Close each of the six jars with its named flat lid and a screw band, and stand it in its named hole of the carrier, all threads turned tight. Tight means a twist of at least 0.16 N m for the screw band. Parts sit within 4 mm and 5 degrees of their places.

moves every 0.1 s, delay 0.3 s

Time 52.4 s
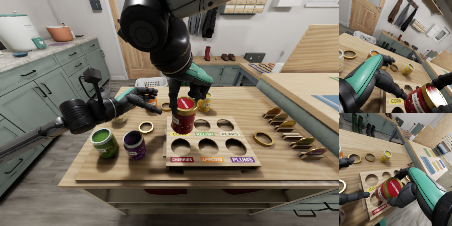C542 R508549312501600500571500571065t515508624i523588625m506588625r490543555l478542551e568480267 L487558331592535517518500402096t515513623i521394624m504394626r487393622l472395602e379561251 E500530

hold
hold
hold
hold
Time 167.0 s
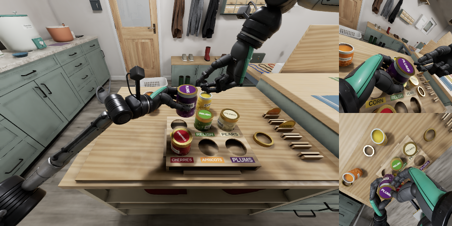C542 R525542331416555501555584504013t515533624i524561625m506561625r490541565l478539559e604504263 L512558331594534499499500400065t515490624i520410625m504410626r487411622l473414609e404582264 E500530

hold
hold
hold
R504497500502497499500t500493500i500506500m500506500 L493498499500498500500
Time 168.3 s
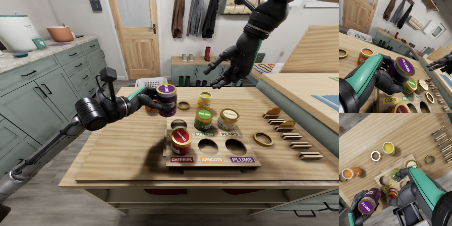C542 R532541337427566484557573538068t515506624i524588626m506588625r490540566l478539559e602504266 L493558331593535513513501401065t515490624i520410625m504410626r487411622l473414609e391579253 E500530

R487524537516472490500e476510522
R486523536517472490500e476510521
R485523536517472490500e477512518
R486523535517472490500e476514519
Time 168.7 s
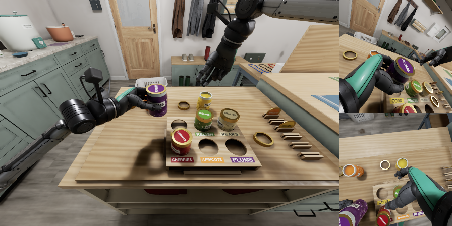C542 R528550352446580473543554573088t515496624i524599625m507598625r490540566l478539559e592506276 L487558331592536517518501402065t515490624i520410625m504410626r487411622l473414609e387576249 E500530

R487525535516472490500e477518516
R488526533516473490500e479518514
R489528527516473490500
R491530520516473491500 L500499499t502469495i501519499r500504500l500501500
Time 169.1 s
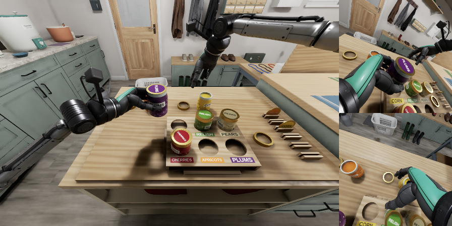C542 R524561367469592474514531594088t515495624i524599625m507598625r490540566l478539559e582511284 L487558331592536517518501402065t515490624i520410625m504410626r487411622l473414609e387576249 E500530

R494530512514476492500
R496527506512480493500
R498521502509485495500
R499515500506490497500
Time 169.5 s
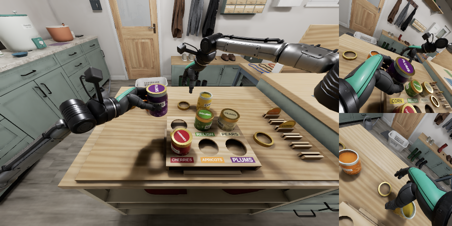C542 R520573379491599487478511597088t515495624i524599625m507598625r490540566l478539559e575519289 L487558331592536517518501402065t515490624i520410625m504410626r487411622l473415609e387576249 E500530

R499507499504495499500
R500503499
R500500499500500500500 Lt504468494l500501500
hold
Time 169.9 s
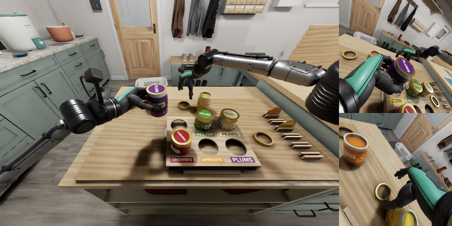C542 R519582381500600499456501590088t515495624i524599625m507598625r490540566l478539559e576524289 L487558331592536517518501402065t514491624i521411625m504410626r487411622l473415609e387576249 E500530

hold
R500506500
R500515500e498504501
R499526499e497507502
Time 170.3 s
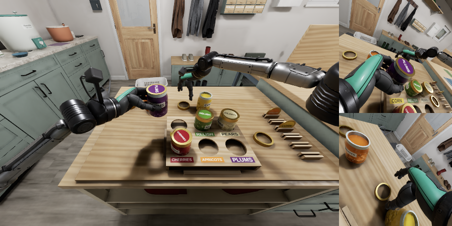C542 R519583381500600500455500589088t515495624i524599625m507598625r490540566l478539559e577525289 L487558331592536517518501402065t514491624i521411625m504410626r487411622l473416609e387576249 E500530

R498531499
R499531499
R500525500
R500519500
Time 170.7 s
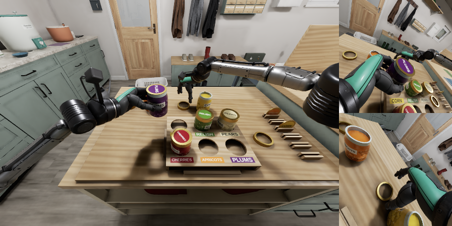C542 R519589381500600500455500589088t515495624i524599625m507598625r490540566l478539559e576526290 L487558331592536517518501402065t514491624i521411625m504410626r487411622l473416609e387576249 E500530

R499515499
R500508499
hold
Lt505468494l500499500
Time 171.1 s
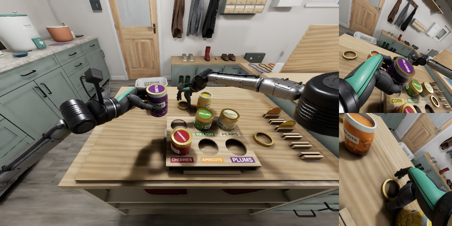C542 R519600381500600500455500589088t515495624i524599625m507598625r490540566l478539559e575532291 L487558331592536517518501402065t514491624i521411625m504410626r487411622l473416609e387576249 E500530

hold
Rt500503500i500498500m500497500
Rt500505500i500495500m500495500
Rt500505500m500495500
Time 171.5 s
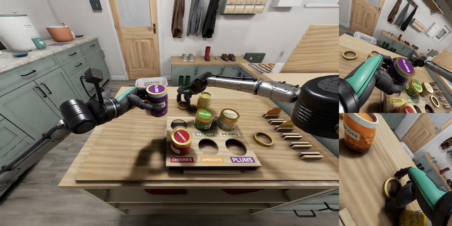C542 R519602381500600500455500589088t515495624i524599625m507598625r490540566l478539559e575533291 L487558331592536517518501402065t514491624i521411625m504410626r487411622l473416609e387576249 E500530

Rt500505500i500496500m500495500
Rt500505500i500496500m500495500
Rt500505500i500496500m500495500
Rt500505500i500496500m500495500
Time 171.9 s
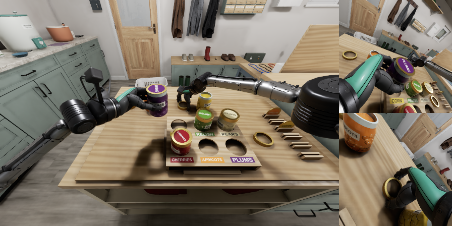C542 R519602381500600500455500589079t515500624i524594626m506594625r490540566l478539559e575533291 L487558331592536517518501402065t516491624i521411625m504410626r487411622l472415609e387576249 E500530

Rt500505500i500496500m500495500
Rt499500500i500495500m500500501
Ri500500499
Rt500506500i500499500m500497500
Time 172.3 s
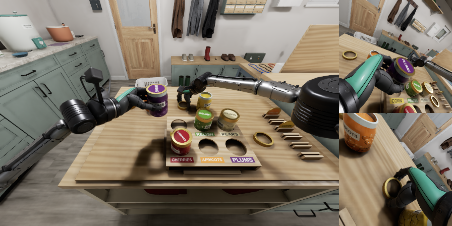C542 R519602381500600500455500589069t515505624i524589625m506589625r490540566l478539559e575533291 L487558331592536517518501402065t516491624i521411625m504410626r487411622l472415609e387576249 E500530

Rt501514500i500497500m500494499r500500497l501501498 Lt502468494i499518499
Rt502517500i499493501m500492499 L501498499
R500493500m500492499r500500497l501501497 L507499500500502500500
R500485499t501515499i499492500m500491498r500500497 L515499500500503500500
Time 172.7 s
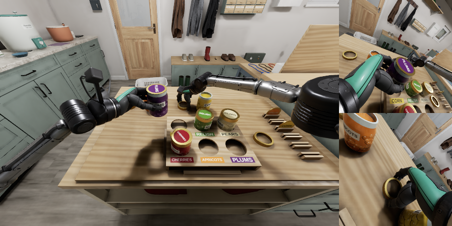C542 R519602381500600500455500589068t515505624i524588625m506588626r490540566l478539559e575533291 L487558331592536517518501402065t516491624i521411625m504410626r487411622l472415609e387576249 E500530

R500474499500497500500m500491499r500500497l500500498 L527499500500506499500
R500465497500493500500r500500497l500500498e506487497 L537498500501508499500
R500455494500484499500e506486497 L542498500500509500500
R499448492500475499500t500516499r500500497l500501498e504487497 L541498501500509500500
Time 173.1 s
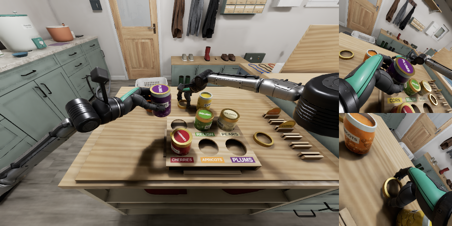C542 R519599381500600500455500589066t516507625i524588626m506588625r490540562l479540556e575532291 L491558331592536514515501401065t515491624i520411625m504410625r487411622l472415609e389577251 E500530

R499444490499470499500e498491500 L532498500500507500500
R498444489499467498500e490492502 L521499500500504500500
R498446487499466498500r500501498l500501498e482490504 L510499500
R497447485500466498500e475487506
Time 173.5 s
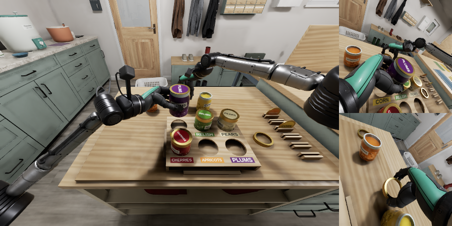C542 R518580379501600500433501574066t515507624i524587625m506587625r490540559l479541554e577527289 L508558331593536502502501400065t515491624i520411625m504410626r487411622l472415609e399581261 E500530

R497449479500466498500e474482504 L499498499501500500500
R496453473499466498500r499501499l500500499
R496456467499466498500
R495461462499466497500
